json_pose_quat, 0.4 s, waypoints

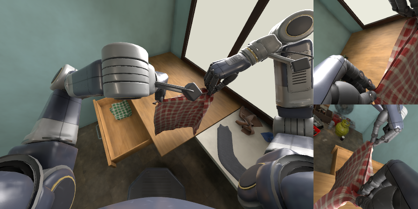R 402 -213 1119, 0 12 -99, -11 99 12, 0, tips 19 41 124, 22 54 127, 4 42 123, -13 47 121, -27 49 110. L 366 -12 1120, 12 -3 -99, -94 31 -12, 0, tips 20 -41 124, 24 -53 127, 5 -39 120, -10 -43 56, -22 -42 51. Base. Head 0 52. Camera 109 -1 1407, 61 0 -79, 0 -100 0
{"right": {"position": [0.402, -0.213, 1.119], "rotation": [0.003, -0.053, 0.997, 0.059], "gripper": 0.000, "thumb": [0.019, 0.041, 0.124], "index": [0.022, 0.054, 0.127], "middle": [0.004, 0.042, 0.123], "ring": [-0.013, 0.047, 0.121], "little": [-0.027, 0.049, 0.110]}, "left": {"position": [0.366, -0.012, 1.120], "rotation": [0.038, -0.587, 0.808, -0.047], "gripper": 0.000, "thumb": [0.020, -0.041, 0.124], "index": [0.024, -0.053, 0.127], "middle": [0.005, -0.039, 0.120], "ring": [-0.010, -0.043, 0.056], "little": [-0.022, -0.042, 0.051]}, "base": [0.000, 0.000, 0.000], "head": [0.001, 0.906]}

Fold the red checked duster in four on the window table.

{"right": {"position": [0.374, -0.218, 1.117], "rotation": [-0.005, -0.086, 0.995, 0.043], "thumb": [0.020, 0.076, 0.105], "index": [0.018, 0.027, 0.114], "middle": [0.005, 0.036, 0.120], "little": [-0.027, 0.050, 0.110]}, "left": {"position": [0.338, -0.018, 1.119], "rotation": [0.025, -0.573, 0.818, -0.037], "thumb": [0.021, -0.076, 0.104], "index": [0.018, -0.031, 0.116], "middle": [0.004, -0.033, 0.115], "ring": [-0.011, -0.043, 0.055]}}
